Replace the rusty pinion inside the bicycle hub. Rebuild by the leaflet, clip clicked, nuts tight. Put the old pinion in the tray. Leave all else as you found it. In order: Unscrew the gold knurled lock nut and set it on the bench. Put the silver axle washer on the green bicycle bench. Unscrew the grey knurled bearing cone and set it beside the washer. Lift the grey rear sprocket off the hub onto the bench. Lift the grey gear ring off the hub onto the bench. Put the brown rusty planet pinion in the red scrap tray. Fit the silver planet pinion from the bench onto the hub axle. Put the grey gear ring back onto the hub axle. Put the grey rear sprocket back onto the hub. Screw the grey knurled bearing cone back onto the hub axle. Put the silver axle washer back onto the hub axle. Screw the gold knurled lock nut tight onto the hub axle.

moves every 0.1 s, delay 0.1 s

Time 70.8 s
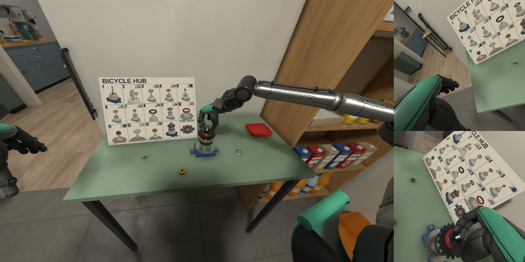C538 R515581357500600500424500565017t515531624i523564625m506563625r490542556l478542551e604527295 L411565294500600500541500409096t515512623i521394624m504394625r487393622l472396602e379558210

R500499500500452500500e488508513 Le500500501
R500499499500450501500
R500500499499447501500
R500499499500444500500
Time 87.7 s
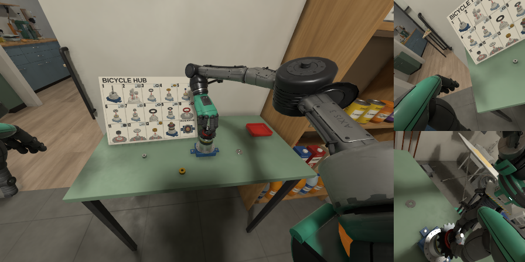C538 R515580356499600499543499410017t515530624i524563625m506562625r489543556l478542551e555522317 L411564294500600499541499409096t515512623i521394624m504394625r487393622l472396602e380558210

R501499499501503499500t500507498i500498499m500497499
R502499500501510499500t500499500i500501500m500501500
R502500500501518500500i500501500e508500499
R502500500501533500500t500499500i500502500m500502500
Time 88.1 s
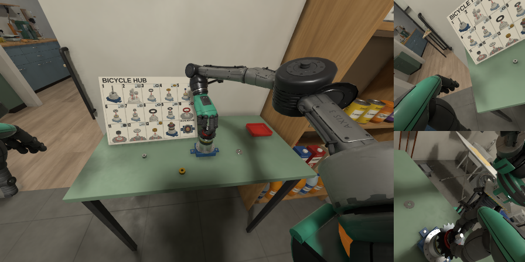C538 R515580357500600499538499408020t515529624i524564625m506563625r489543556l478542551e555522317 L411564294500600499541500409096t515512623i521394624m504394625r487393622l472396602e380558210

R501500500501547500500t501499500i500503500m500502500e526500497
R502500500501555500500t501499500m500503500
R502499500500557500500i499500500
R502500500500557500500i500499500
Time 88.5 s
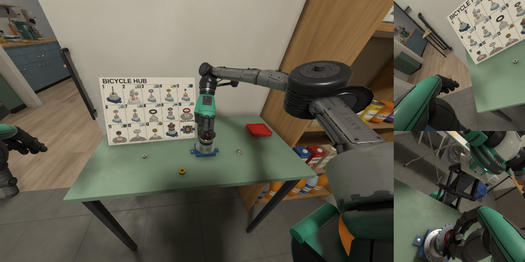C538 R515581357500600500482500402025t515527625i524567625m506565625r489543556l478542551e564523316 L411565294500600500541500409096t515512623i521394624m504394625r487393622l472396602e380558210

R501499500500557500500m500502500r500499502l500499501
R501499499501557500500i500501501r500499504l500499502
R501499499501557501500l501498505e551500471
R500500499501557501500r500499506l501499503e548505470
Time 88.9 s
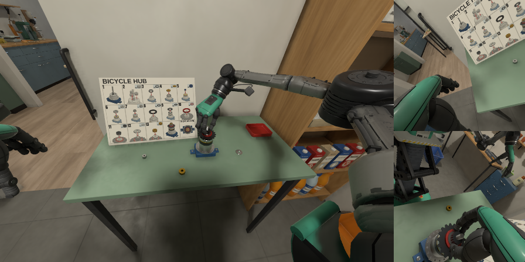C538 R515581357502600500418501443026t515526625i524566625m506568625r490542558l478542552e584524310 L411565294500600499541499409096t515512623i521394624m504394625r487393622l472396602e379558210

R500500499500557501500l501499505
R500499500501553501500i500501500r500499505l501499504
R499500499501549501500r500500502l501499503
R499499499501547501500r500500502
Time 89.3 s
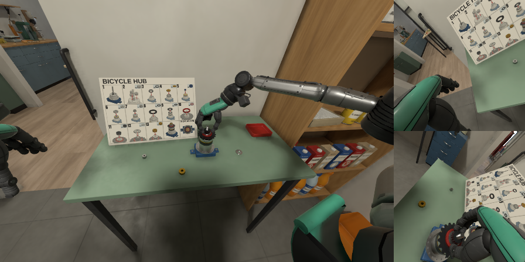C537 R516581357501600499401501517026t515526625i524567626m506568625r490540564l479540558e600526299 L411565294500600500540500409096t515512623i521394624m504394625r487393622l472396602e379558210

R499499499501546501500l500500501e510506491
R499499500501546500500e504509499
R499500500501549500500
R498499500501552500500
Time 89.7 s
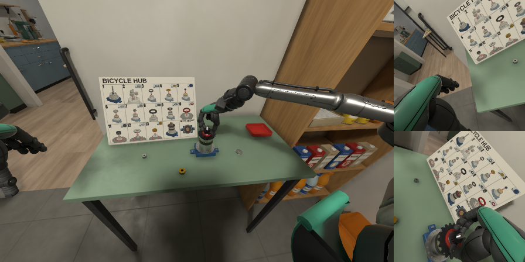C538 R515580356500600499432501573027t515526625i524568626m506568625r490540566l479539559e604528295 L411565294500600499541499409096t515512623i521394624m504394625r487393622l472396602e379558210

R498499500501554500500
R499500500501555499500
R499500500501556499500e459480527
R499500500500556499500
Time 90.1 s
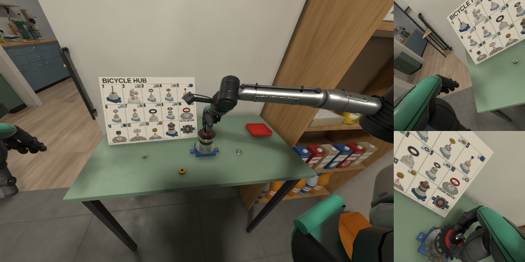C538 R515580357499600500509500600027t515526625i524568626m506568625r490540566l478539560e592522305 L411564294500600500541500409096t515512623i521394624m504394625r487393622l472396602e379558210

R500500499500556499500e449480523
R500500499499556499500
R500499500500556499500
R500501499499556499500e455494512
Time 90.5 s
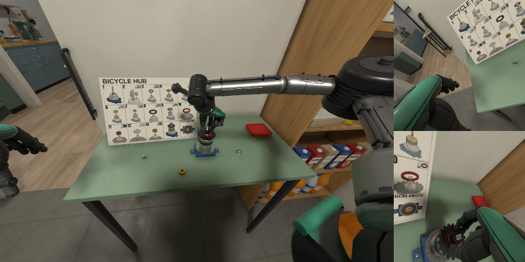C537 R515581357499600501571500571027t515526625i524568626m506568625r490540566l478539560e577518311 L411565294500600500541500409096t515512623i521394624m504394625r487393622l472396602e379558210

R500501499499556499500e455485506
R500499500499552499500
R499498500499534499500
hold
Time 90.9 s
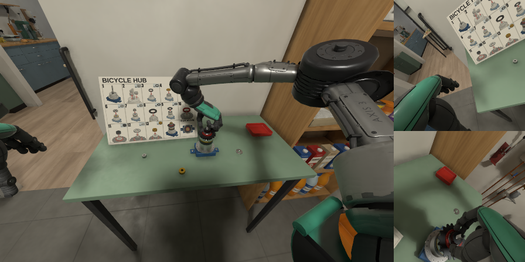C538 R515580357500600500600500494027t515526625i524568626m506568625r490540566l478539560e559515315 L411564294500600500541500409096t515512623i521394624m504394625r487393622l472396602e380558210

R501499499500502500500
R501500499
hold
Rt500503500i500496500m500497500
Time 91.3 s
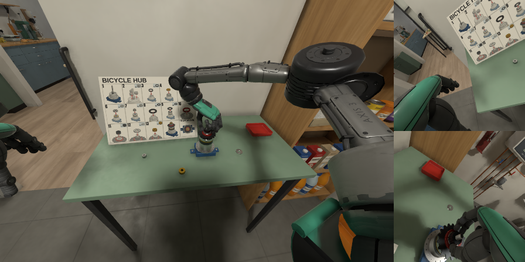C538 R515580357500600500599500489027t515526625i524568626m506568625r490540566l478539560e559515315 L411564294500600500541500409096t515512623i521394624m504394625r487393622l472396602e379558210

R500500499t500506500i500494500m500495500
R501499499500499501500i500494500m500495500
Rt499500500m500495500
R501499499500498500500i499499499m500495499
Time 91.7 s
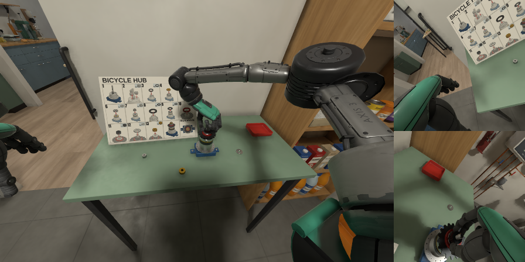C538 R515580356500600500599500490021t516528625i524564626m506564626r490540566l478539560e559515315 L411564294500600499541500409096t515512623i521394624m504394625r487393622l472396602e380558210

R500500499500497500500t500507498i499496499m500498499
R500500500500496500500t501517496i499492498m500496498r500500498l500500498
R500499500500491500500t502524493i499489497m500493497r500500497l501500497e503495498
R500499500500483500500t502525492i498488496m499491496
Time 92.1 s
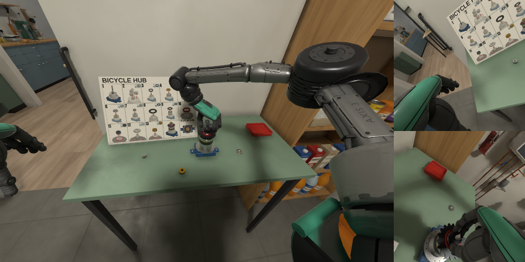C538 R515580356500600500600500493019t515529625i524563626m506562625r490540566l478539559e560515315 L411564294500600499541500409096t515512623i521394624m504394625r487393622l472396602e379558210

R500499500500468500500t502523492i498488496r500500497l501501497
R501499500500454500500r500500497e526492492
R501499500500446500500i498487496l500500498
R500499499500445500500r500501497l500500498
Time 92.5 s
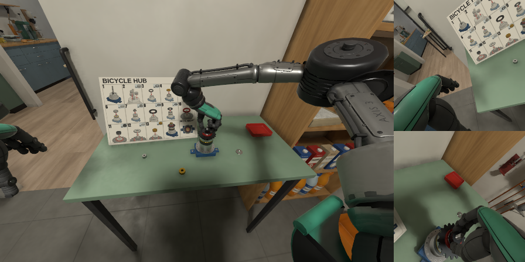C538 R515580357500600500594500535017t515531625i525562626m505562625r490540562l479540555e566513313 L411565294500600499541499409096t515512623i521394624m504394625r487393622l472396602e380558210

R500499500501445500500e546502483
R499500500500444501500r500501497l500501498e550513481
R499499500500444500500
R500499500500444500500
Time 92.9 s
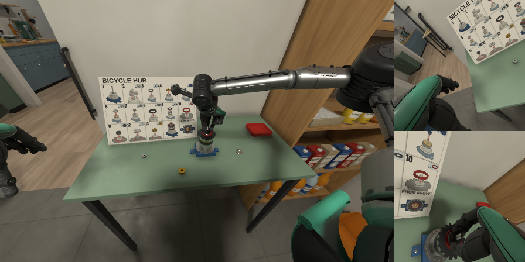C538 R515580357500600500542500591016t515531625i525562626m505562625r490541559l478540553e584514307 L411564294500600500541500409096t515512623i521394624m504394625r487393622l472396602e379558210

R500499499500445500500m501490496r500501498l500501499
R500499499500445501500
R500500499500447501500
R500500499500449501500
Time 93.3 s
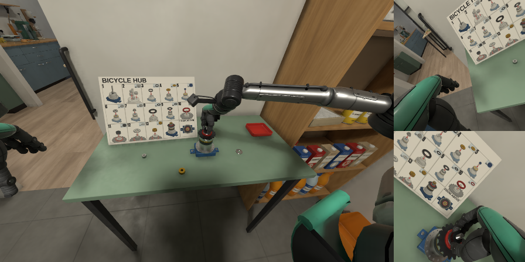C538 R515580356501600499466501594016t515531624i525562626m506562625r490542556l478542551e601524297 L411564294500600500541500409096t515512623i521394624m504394625r487393622l472396602e379558210

R500499499500452500500
R500499499500453500500
R500499499500452500500
R500499499499448500500
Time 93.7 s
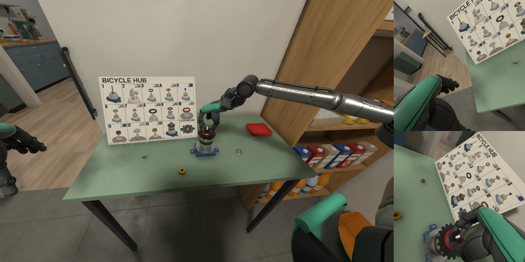C538 R515580356501600500414501552016t515531624i525562626m506562625r490542556l478542551e604528295 L411564294500600499541500409096t515512623i521394624m504394625r487393622l472396602e379558210

R500499499499445501500
R500499499499444501500
R500499499500444501500
R500499499500444500500
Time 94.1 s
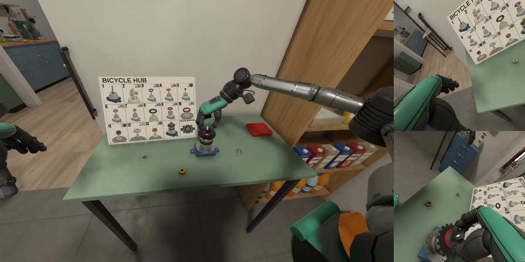C538 R516580357500600500402500480016t515531624i525562626m506562625r490542556l478542551e595528304 L411564294500600499541500409096t515512623i521394624m504394625r487393622l472396602e379558210

R500499499500444500500
R500500499500444500500e449497521
R501500499500444500500
R501499499501444499500e453494512
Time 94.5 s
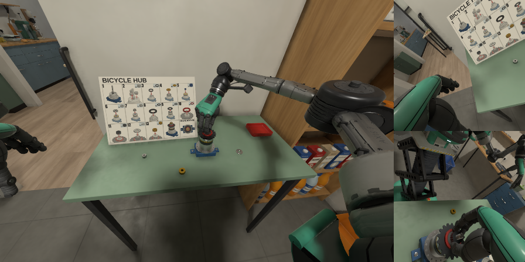C538 R515580357499600500445499417016t515531624i525562626m506562625r490542556l478542551e576529314 L411564294500600499541500409096t515512623i521394624m504394625r487393622l472396602e379558210

R500500499501444499500t504522492r500501500e457491508
R500500499501444499500e462480503
R501499499501452498500e472475498
R502496500501472498500
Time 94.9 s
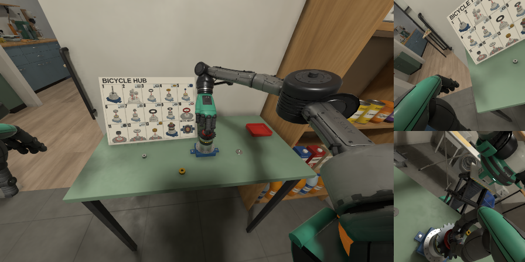C538 R515580357498600499520500402016t516530625i525562626m507562625r490543556l478542551e559525318 L411565294500600499541500409096t515512623i521394624m504394625r487393622l472396602e380558210

R502495500e495490498
Re498494499
hold
hold
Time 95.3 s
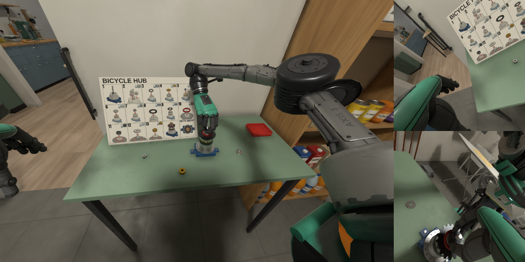C538 R515579357500600500543500410017t516530625i525562626m507561625r490543556l478542551e554520317 L411565294500600499541499409096t515512623i521394624m504394625r487393622l472396602e379558210

R501499500
R501497500500503500500t502521493m499492496
R501492500500511500500
R501486500500517500500t502520494i497488496
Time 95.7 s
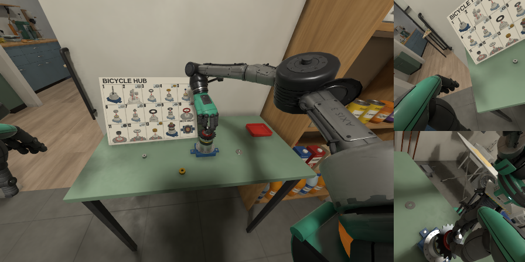C538 R515579357500600500541500409016t516530625i525562626m506561625r490543556l478542551e554520317 L411565294500600500541500409096t515512623i521394624m504394625r487393622l472396602e380558210

R501480500500520500500t502519494i497489496
R507478497500521500500m500493497e515490495
R521481491500521500500
R535490484500520500500
